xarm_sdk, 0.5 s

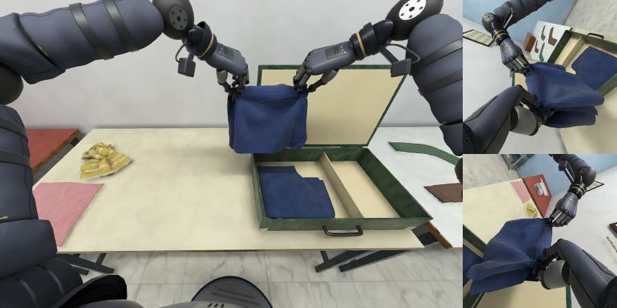R 628 -125 418, 43 13 -89, -14 99 8, 0, tips 17 43 122, 21 58 126, 4 57 125, -13 53 123, -27 53 109. L 587 89 418, 44 5 -90, -21 98 -5, 0, tips 17 -43 122, 22 -57 126, 4 -58 125, -13 -51 121, -28 -54 109. Base. Head 10 45. Camera 131 14 614, 70 12 -71, 17 -99 0
right.set_servo_cartesian([627.6, -124.6, 418.2, 175.2, 26.1, -174.0])
right.set_gripper_position(0)
right.move_thumb(17.3, 43.1, 122.3)
right.move_index(20.8, 58.4, 125.7)
right.move_middle(4.2, 56.6, 124.7)
right.move_ring(-12.6, 53.5, 122.5)
right.move_little(-27.4, 53.4, 109.3)
left.set_servo_cartesian([586.9, 89.4, 418.0, -176.6, 26.2, -166.3])
left.set_gripper_position(1)
left.move_thumb(16.5, -42.7, 122.4)
left.move_index(21.9, -57.4, 125.5)
left.move_middle(3.9, -58.2, 125.4)
left.move_ring(-12.8, -51.4, 121.4)
left.move_little(-27.9, -53.9, 109.2)
base.move(0.0, 0.0, 0.0)
head.move(9.9, 45.0)

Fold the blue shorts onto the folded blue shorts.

right.set_servo_cartesian([648.6, -203.7, 417.1, 175.5, 27.8, -173.7])
right.set_gripper_position(5)
right.move_thumb(18.3, 61.4, 113.9)
right.move_index(20.5, 43.5, 119.8)
right.move_middle(4.5, 50.7, 121.9)
right.move_ring(-12.3, 52.2, 121.6)
right.move_little(-27.4, 53.3, 109.3)
left.set_servo_cartesian([608.4, 13.5, 416.6, -177.2, 28.0, -166.2])
left.set_gripper_position(0)
left.move_thumb(17.9, -61.3, 114.0)
left.move_index(20.0, -43.5, 120.2)
left.move_middle(4.5, -51.1, 122.0)
left.move_ring(-12.8, -51.2, 121.3)
left.move_little(-27.9, -53.8, 109.2)
